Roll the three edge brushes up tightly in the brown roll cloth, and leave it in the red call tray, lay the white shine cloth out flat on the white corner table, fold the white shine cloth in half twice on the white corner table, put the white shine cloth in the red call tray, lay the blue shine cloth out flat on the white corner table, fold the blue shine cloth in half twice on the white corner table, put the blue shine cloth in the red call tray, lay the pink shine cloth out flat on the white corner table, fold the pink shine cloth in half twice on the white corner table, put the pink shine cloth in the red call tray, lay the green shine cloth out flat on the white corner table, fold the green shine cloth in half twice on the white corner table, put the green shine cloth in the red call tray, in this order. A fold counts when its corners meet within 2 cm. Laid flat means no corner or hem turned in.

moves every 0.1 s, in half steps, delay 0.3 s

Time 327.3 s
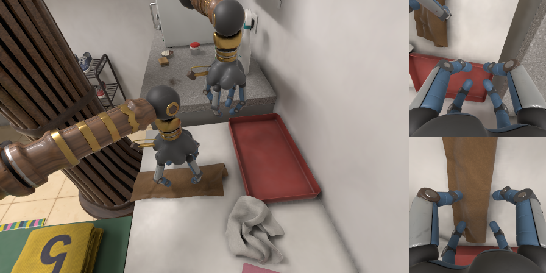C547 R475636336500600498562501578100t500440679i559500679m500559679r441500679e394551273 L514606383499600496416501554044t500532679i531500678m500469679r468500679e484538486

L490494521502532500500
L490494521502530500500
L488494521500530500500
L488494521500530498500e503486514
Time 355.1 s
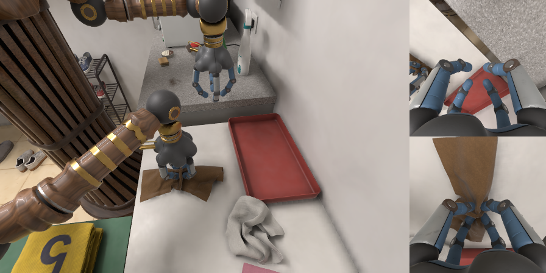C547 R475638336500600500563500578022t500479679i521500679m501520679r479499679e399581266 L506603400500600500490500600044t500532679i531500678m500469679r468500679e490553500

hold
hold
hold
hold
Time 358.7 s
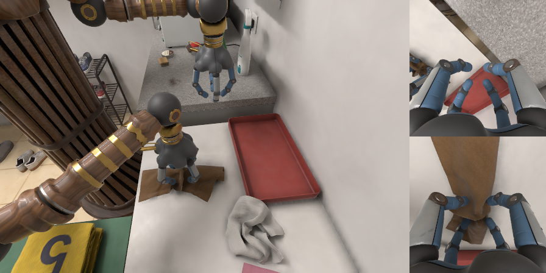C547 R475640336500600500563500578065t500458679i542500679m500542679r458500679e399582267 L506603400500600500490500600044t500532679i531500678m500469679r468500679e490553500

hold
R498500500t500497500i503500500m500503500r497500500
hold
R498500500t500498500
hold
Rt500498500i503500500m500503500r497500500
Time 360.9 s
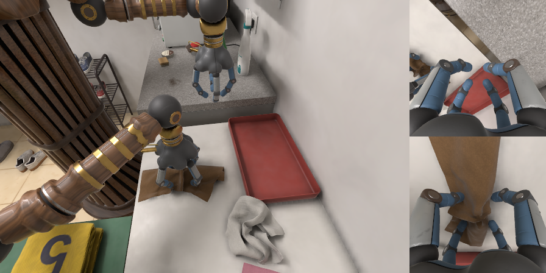C547 R475642336500600500563500578092t500444679i556500679m500556679r444500679e398583267 L506603400500600500490500600044t500532679i531500678m500469679r468500679e490553500

hold
Rt500498500m500502500r498500500
R498500500
Rt500497500i503500500m500503500r497500500
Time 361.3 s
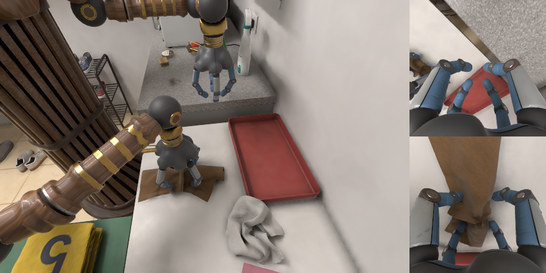C547 R475642336500600500563500578097t500442679i559500679m500558679r442500679e398583267 L506603400500600500490500600044t500532679i531500678m500469679r468500679e490553500

hold
hold
R500500500
Rt500497500i503500500m500503500r497500500
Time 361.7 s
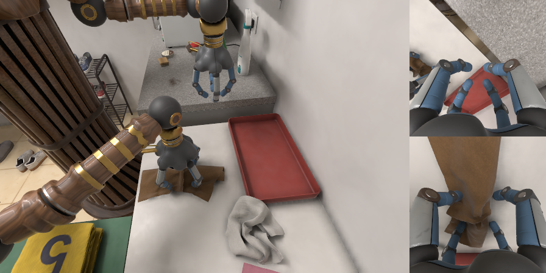C547 R475643336500600500563500578102t500439679i561500679m500561679r439500679e398583267 L506603400500600500490500600044t500532679i531500678m500469679r468500679e490553500

hold
Rr497500500
hold
R498500500r499500500
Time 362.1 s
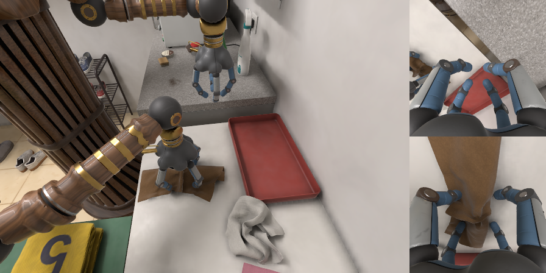C547 R475643336500600500563500578107t500437679i563500679m500563679r437500679e398583267 L506603400500600500490500600044t500532679i531500678m500469679r468500679e490553500

hold
R498500502
hold
hold
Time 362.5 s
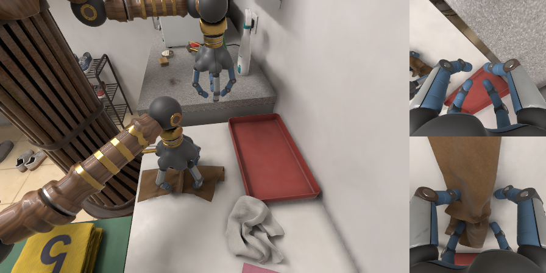C547 R475643336500600500563500578109t500436679i565500679m500564679r436500679e398583267 L506603400500600500490500600044t500532679i531500678m500469679r468500679e490553500

R498500500
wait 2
Ri500499500
R498502500502500502500
R498502500506500502500
R498502500506500502500
R498504500504500502500t500497500i503500500m500503500r497500501
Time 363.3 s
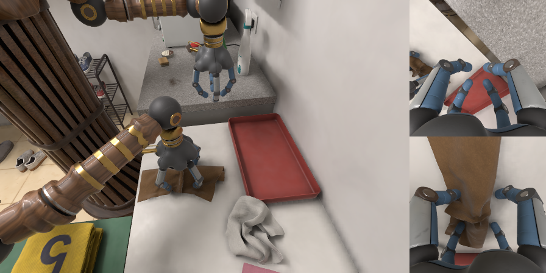C547 R475643336500600500563500577109t500436679i565500679m500564679r435500679e398584267 L506603400500600500490500600044t500532679i531500678m500469679r468500679e490553500

R498504502
R496502504t500495500i504500500m500504500r495500501
R496502506t500495500i503500500m500503500r493500501
Rt500496500i503500500m500503500r492500501
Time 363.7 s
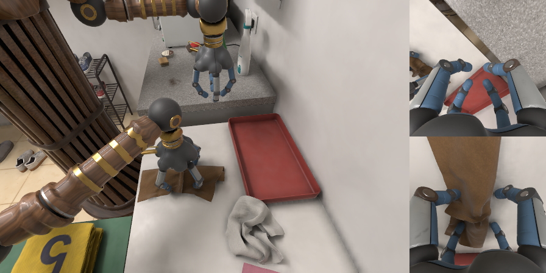C547 R475643336500600502563498577113t500434679i566500679m500566679r435500679e397584267 L506603400500600500490500600044t500532679i531500678m500469679r468500679e490553500

R498502504t500497500i504500500m500504500r490501500
R498502506t500498500i504500500m500504500r490501500
R498502506t500497500i505500500m500505500r490501500
Rt500497500r492501500
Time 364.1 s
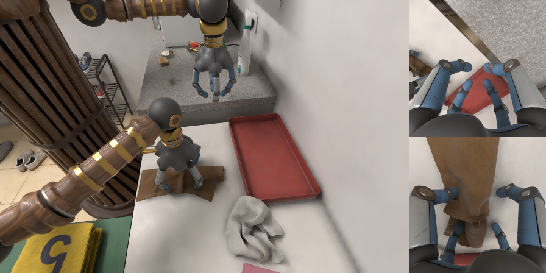C547 R475643337500600502563498577121t500429679i570500679m500570679r430499679e397584267 L506603400500600500490500600044t500532679i531500678m500469679r468500679e490553500

R498500504t500496500i504500500m500505500r492501500
R496500504t500496500i504500500r493501500
R496502504t500495500i505500500m500505500r493501500
R498502504
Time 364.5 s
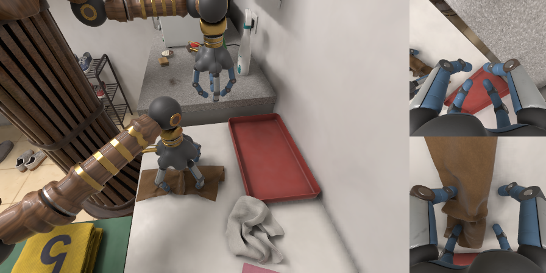C547 R475643338500600503563498577129t500425679i574500679m500575679r421500678e398585267 L506603400500600500490500600044t500532679i531500678m500469679r468500679e490553500

R498500506t500496500i504500500m500505500r495500500
Rt500496500i504500500m500504500r496500500
R498502504t500496500i505500500m500505500r496500500
R498502504t500497500
